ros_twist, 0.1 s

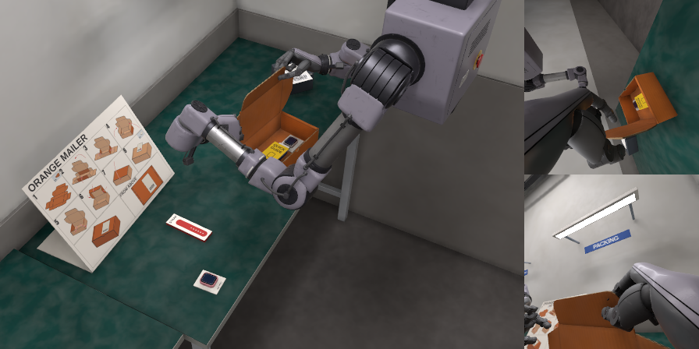R 474 -83 1032, 33 88 -33, 78 -6 62, 0, tips 18 38 124, 21 53 126, 5 48 124, -12 42 56, -28 39 51. L 486 172 984, 46 -71 -52, 86 51 6, 23, tips 15 -20 124, 23 -74 126, 5 -43 74, -11 -40 66, -27 -37 60. Base. Camera -312 1203 2112, 39 -59 -71, -84 -55 0

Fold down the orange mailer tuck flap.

right_twist: {linear: {x: -0.017, y: 0.007, z: -0.017}, angular: {x: -0.09, y: -0.66, z: 0.01}}
right_gripper: {position: 0.000}
right_thumb: {thumb_x: 0.000, thumb_y: 0.000, thumb_z: 0.000}
right_index: {index_x: 0.000, index_y: 0.000, index_z: 0.000}
right_middle: {middle_x: 0.000, middle_y: 0.016, middle_z: 0.006}
right_ring: {ring_x: 0.000, ring_y: 0.000, ring_z: 0.000}
right_little: {little_x: 0.000, little_y: 0.000, little_z: 0.000}
left_twist: {linear: {x: 0.000, y: 0.000, z: 0.000}, angular: {x: 0.00, y: 0.00, z: 0.00}}
left_gripper: {position: 0.023}
left_thumb: {thumb_x: 0.000, thumb_y: 0.000, thumb_z: 0.000}
left_index: {index_x: 0.000, index_y: 0.000, index_z: 0.000}
left_middle: {middle_x: 0.000, middle_y: 0.000, middle_z: 0.000}
left_ring: {ring_x: 0.000, ring_y: 0.000, ring_z: 0.000}
left_little: {little_x: 0.000, little_y: 0.000, little_z: 0.000}
cmd_vel: {linear: {x: 0.000, y: 0.000}, angular: {z: 0.00}}
